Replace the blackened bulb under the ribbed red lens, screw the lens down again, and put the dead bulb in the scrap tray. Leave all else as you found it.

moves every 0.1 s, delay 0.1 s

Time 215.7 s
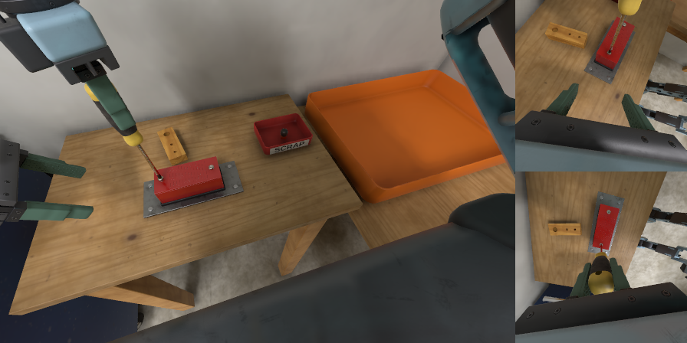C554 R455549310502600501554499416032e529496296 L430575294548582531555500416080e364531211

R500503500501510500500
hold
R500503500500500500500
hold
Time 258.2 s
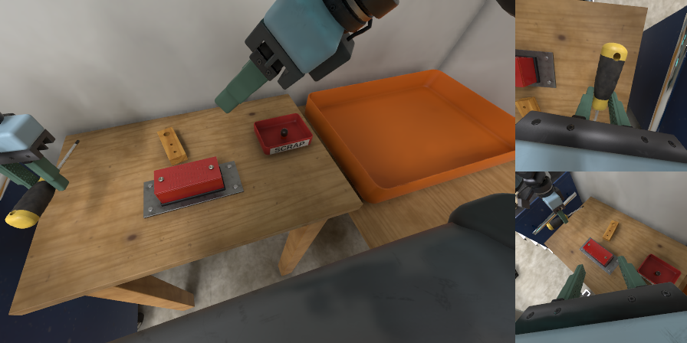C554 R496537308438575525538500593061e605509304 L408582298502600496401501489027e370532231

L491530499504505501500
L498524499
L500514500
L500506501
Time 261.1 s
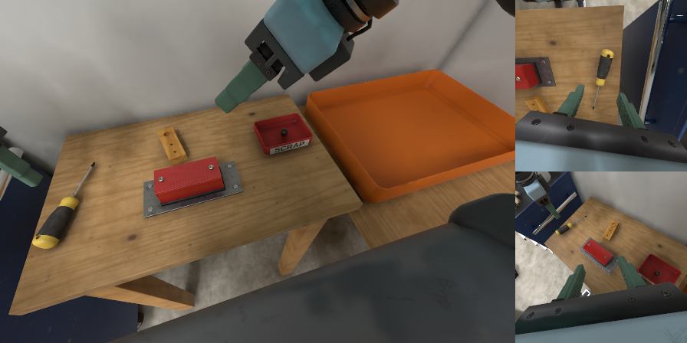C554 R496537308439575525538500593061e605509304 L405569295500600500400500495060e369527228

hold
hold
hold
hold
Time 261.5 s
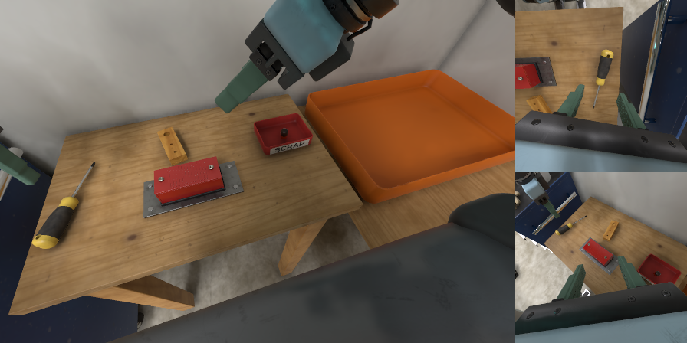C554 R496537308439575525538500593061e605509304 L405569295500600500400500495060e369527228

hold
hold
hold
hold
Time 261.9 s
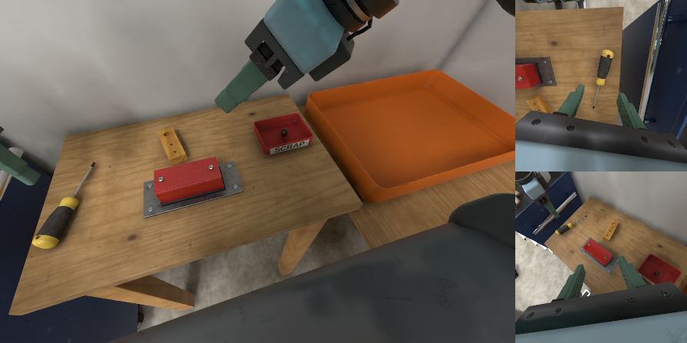C554 R496537308439575525538500593061e605509304 L405569295500600500400500495060e369527228

done
